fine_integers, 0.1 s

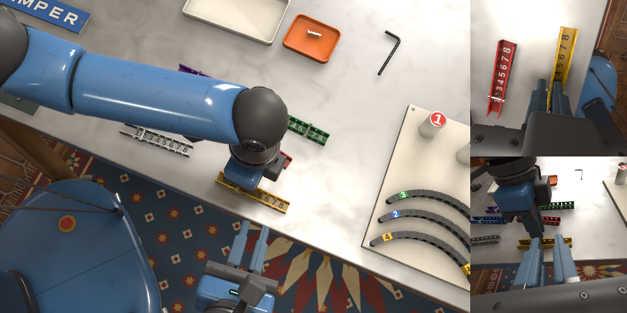R 440 -201 113, 62 67 -41, 74 -68 1, 17. L 490 -103 39, 1 -2 -100, -80 -60 0, 10. Camera 346 -296 792, 17 29 -94, 90 -44 3
44032,-20113,11258,-21286,-9443,-13895,1709,48954,-10291,3944,27995,-14040,238,970

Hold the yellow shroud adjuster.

44587,-20730,11387,-21128,-9640,-13802,1709,48303,-10600,3896,28099,-14058,-25,985
